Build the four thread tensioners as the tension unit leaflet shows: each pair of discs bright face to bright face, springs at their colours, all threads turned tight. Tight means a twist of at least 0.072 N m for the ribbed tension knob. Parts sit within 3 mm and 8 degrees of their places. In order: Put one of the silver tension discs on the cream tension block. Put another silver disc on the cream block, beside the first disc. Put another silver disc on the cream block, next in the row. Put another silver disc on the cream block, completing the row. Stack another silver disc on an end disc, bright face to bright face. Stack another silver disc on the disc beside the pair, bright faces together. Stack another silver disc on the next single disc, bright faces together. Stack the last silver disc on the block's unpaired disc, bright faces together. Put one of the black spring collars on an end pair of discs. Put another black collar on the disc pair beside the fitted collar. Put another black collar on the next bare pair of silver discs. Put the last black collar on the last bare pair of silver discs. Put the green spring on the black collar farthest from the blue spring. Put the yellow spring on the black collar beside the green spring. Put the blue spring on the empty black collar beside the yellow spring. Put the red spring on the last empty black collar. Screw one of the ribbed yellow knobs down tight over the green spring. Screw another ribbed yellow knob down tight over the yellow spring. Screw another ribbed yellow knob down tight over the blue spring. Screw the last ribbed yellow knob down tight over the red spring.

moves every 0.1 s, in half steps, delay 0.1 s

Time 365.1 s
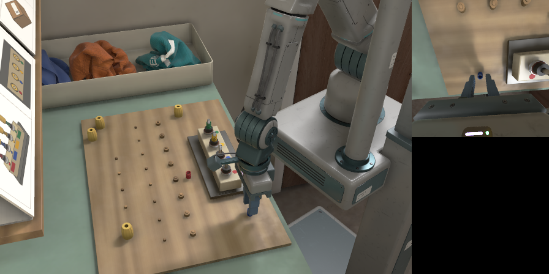C539 R530707443500600500474500597024e554568470

R500520500
R500512500
hold
hold
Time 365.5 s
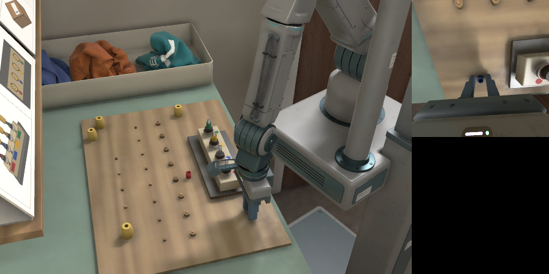C539 R530710443500600500474500597024e552570468

R500500500500500500483
hold
hold
hold
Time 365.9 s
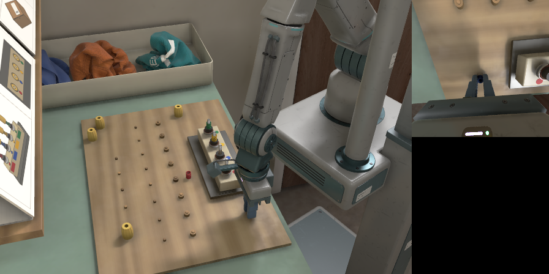C539 R530710443500600500474500597012e552570468

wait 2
R501482502
R498462504
R492436517
R486422533
R476422554
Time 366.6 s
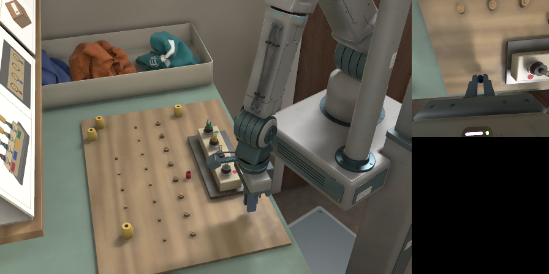C539 R529701445500600500474500597012e558563476

R468434571
R463444582
R461448586
R460450589500500500500
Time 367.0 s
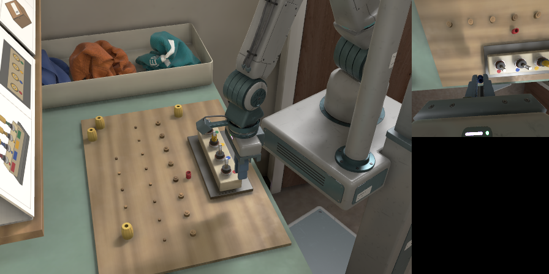C539 R522687459500600500474500597012e563556491

R462454588
R465472578
R473494564
R482514541
